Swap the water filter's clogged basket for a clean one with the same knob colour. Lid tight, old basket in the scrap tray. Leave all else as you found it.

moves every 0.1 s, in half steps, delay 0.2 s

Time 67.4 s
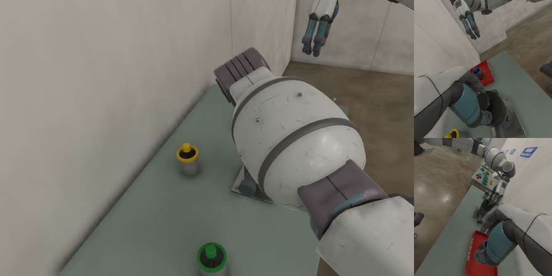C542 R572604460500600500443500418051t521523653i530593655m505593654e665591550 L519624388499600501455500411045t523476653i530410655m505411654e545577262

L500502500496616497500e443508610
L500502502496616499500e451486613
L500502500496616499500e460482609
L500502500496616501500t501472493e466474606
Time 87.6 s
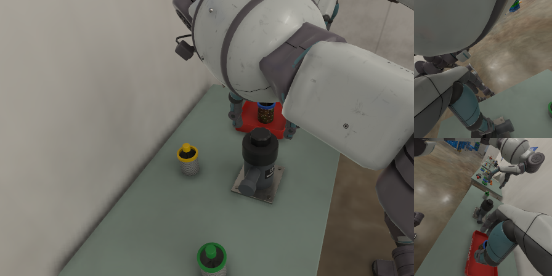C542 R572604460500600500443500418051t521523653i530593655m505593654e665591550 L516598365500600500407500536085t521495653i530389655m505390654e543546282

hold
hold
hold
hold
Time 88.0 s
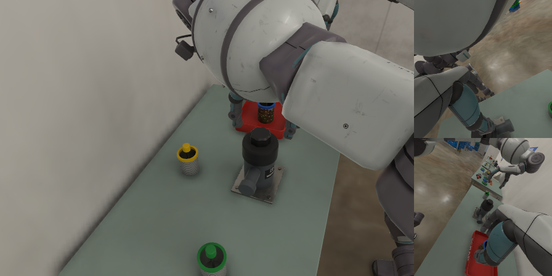C542 R572604460500600500443500418051t521523653i530593655m505593654e665591550 L516598365500600500407500536085t521495653i530389655m505390654e543546282

hold
hold
hold
hold
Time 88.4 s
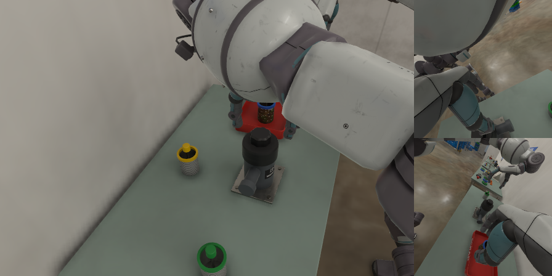C542 R572604460500600500443500418051t521523653i530593655m505593654e665591550 L516598365500600500407500536085t521495653i530389655m505390654e543546282

done
